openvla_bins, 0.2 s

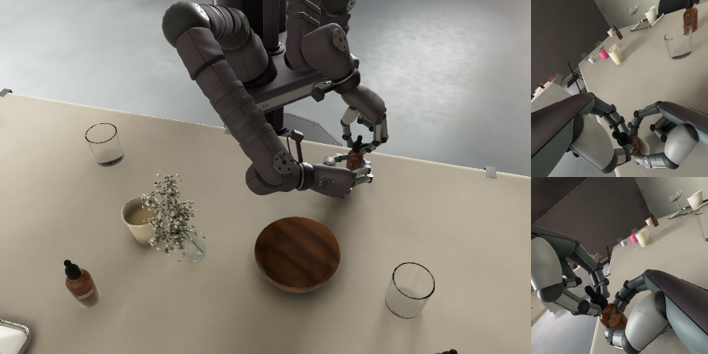R 216 -38 1053, 56 -31 77, 80 43 -42, 28, tips 15 18 139, 23 61 140, 7 61 140, -9 37 57, -23 36 52. L 216 -76 1021, 0 68 73, -91 -31 28, 16, tips 16 -26 139, 23 -57 140, 6 -57 140, -9 -36 58, -23 -35 52. Camera 791, -1 -68 -73

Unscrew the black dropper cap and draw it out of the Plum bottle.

128 128 128 128 128 128 29 132 130 126 128 128 129 128 126 127 128 128 128 128 128 128 127 127 128 129 99 96 2 128 128 128 128 128 128 128 128 128 128 128 128 128 128 128
